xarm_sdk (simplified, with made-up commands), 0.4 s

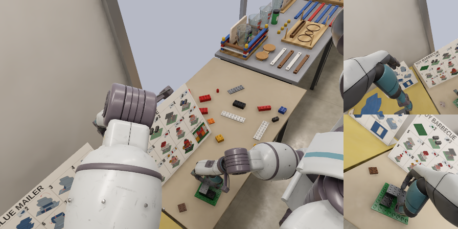R 418 108 39, -2 0 -100, 99 14 -2, 14, tips 24 34 134, 26 80 135, 9 56 80. L 520 328 506, 0 0 -100, -100 0 0, 119, tips 22 14 152, 30 -130 154, 6 -130 154. Base. Camera 110 517 1052, 50 -46 -74, -76 -64 -12
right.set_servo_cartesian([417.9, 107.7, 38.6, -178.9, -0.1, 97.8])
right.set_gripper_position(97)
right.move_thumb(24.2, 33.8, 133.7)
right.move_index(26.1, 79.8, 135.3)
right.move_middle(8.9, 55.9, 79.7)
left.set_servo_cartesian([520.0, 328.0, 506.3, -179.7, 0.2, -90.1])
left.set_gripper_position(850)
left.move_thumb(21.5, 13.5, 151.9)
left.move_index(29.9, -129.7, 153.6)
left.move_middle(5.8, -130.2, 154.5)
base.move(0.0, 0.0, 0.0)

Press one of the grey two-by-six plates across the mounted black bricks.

right.set_servo_cartesian([417.9, 107.8, 36.1, -178.9, -0.2, 98.0])
right.set_gripper_position(0)
right.move_thumb(24.2, 36.4, 132.2)
right.move_index(26.0, 75.9, 133.8)
right.move_middle(8.9, 55.5, 80.4)
left.set_servo_cartesian([520.2, 328.4, 506.0, -179.8, 0.2, -90.1])
